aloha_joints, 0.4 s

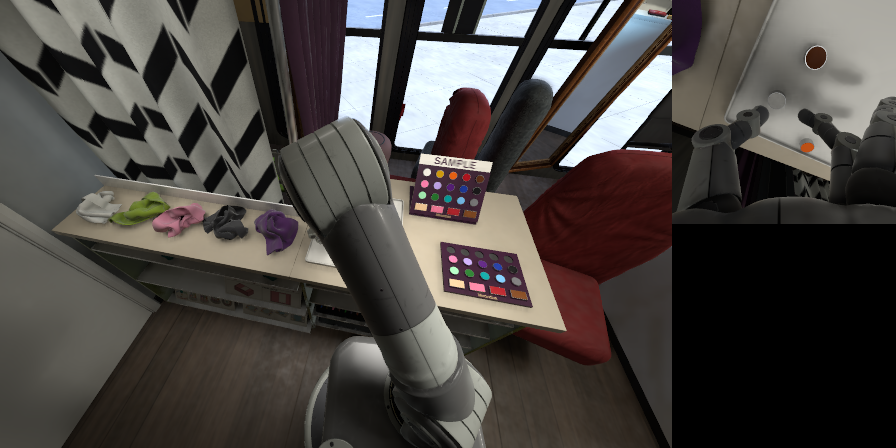R joints -55 34 -33 109 10 52 62, 516 237 63, 0 -2 -100, 39 -92 2, 39, tips 0 -33 176, 30 122 159, 0 30 178, -30 124 157. Torso joints 758. Base. Camera 15 166 771, 62 6 -78, 10 -99 0
[-0.953, 0.595, -0.574, 1.902, 0.182, 0.901, 1.082, 0.26, 0.000, -0.033, 0.176, 0.030, 0.122, 0.159, 0.000, 0.030, 0.178, -0.030, 0.124, 0.157, 0.758, 0.000, 0.000, 0.000]

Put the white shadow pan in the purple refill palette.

[-0.954, 0.625, -0.556, 1.883, 0.208, 0.887, 1.109, 0.25, 0.000, -0.033, 0.176, 0.030, 0.126, 0.155, 0.000, 0.030, 0.178, -0.030, 0.124, 0.157, 0.759, 0.000, 0.000, 0.000]
